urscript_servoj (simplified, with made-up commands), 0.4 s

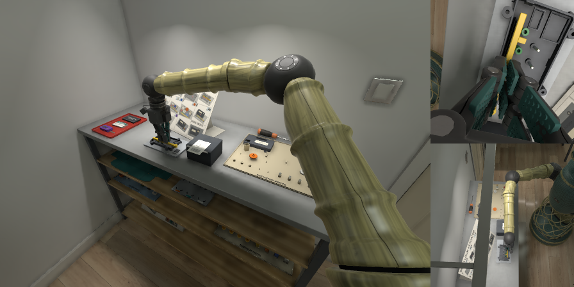R joints 115 9 62 72 -58 -78 3, 855 92 64, 0 0 -100, 77 -64 0, 4. Torso joints 482. Base. Camera 138 -16 490, 82 -15 -55, -17 -98 0
servoj([2.0138, 0.1519, 1.0905, 1.2504, -1.0203, -1.3621, 0.0500])
rq_move(247)
set_torso([0.482])
set_base([0.000, 0.000, 0.0000])

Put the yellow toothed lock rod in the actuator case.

servoj([2.0127, 0.1625, 1.0917, 1.2639, -1.0207, -1.3468, 0.0524])
rq_move(255)
set_base([0.000, 0.000, -0.0004])
